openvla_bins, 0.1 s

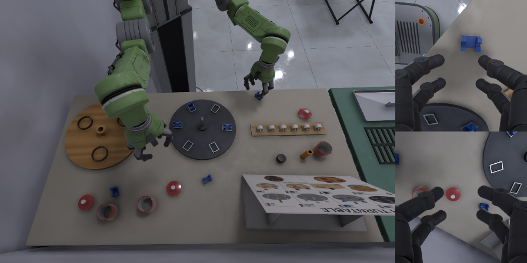R -130 42 577, 3 43 90, 77 -58 25, 44, tips 18 -30 147, 18 30 146, -18 30 146, -18 -30 146. L 262 -191 856, 2 43 90, 68 65 -33, 43, tips 18 30 147, 18 -30 146, -18 -30 147, -18 30 147. Base. Camera 774, -3 -43 -90

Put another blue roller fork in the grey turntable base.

128 128 128 128 128 128 88 128 128 128 128 128 128 128 128 128 128 128 128 131 130 132 128 128 129 88 128 128 128 128 128 128 128 128 128 128 128 128 128 128 128
